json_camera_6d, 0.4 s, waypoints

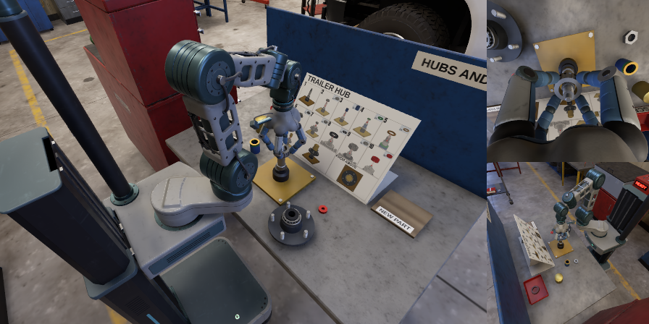R 127 -47 871, 8 71 70, 30 -69 66, 48, tips 0 -34 156, 34 0 157, 0 33 157, -33 0 157. Base. Camera 742, -8 -71 -70
{"arm": {"position": [0.127, -0.047, 0.871], "rotation": [-0.951, -0.155, 0.267, 0.298, -0.690, 0.659], "gripper": 0.048, "thumb": [0.000, -0.034, 0.156], "index": [0.034, 0.000, 0.157], "middle": [0.000, 0.033, 0.157], "ring": [-0.033, 0.000, 0.157]}, "base": [0.000, 0.000, 0.000]}

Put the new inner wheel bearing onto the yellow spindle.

{"arm": {"position": [0.130, -0.015, 0.903], "rotation": [-0.951, -0.152, 0.268, 0.296, -0.693, 0.658], "gripper": 0.033, "thumb": [0.000, -0.021, 0.151], "index": [0.012, 0.000, 0.148], "middle": [0.000, 0.012, 0.148], "ring": [-0.012, 0.000, 0.148]}, "base": [0.000, 0.000, 0.000]}
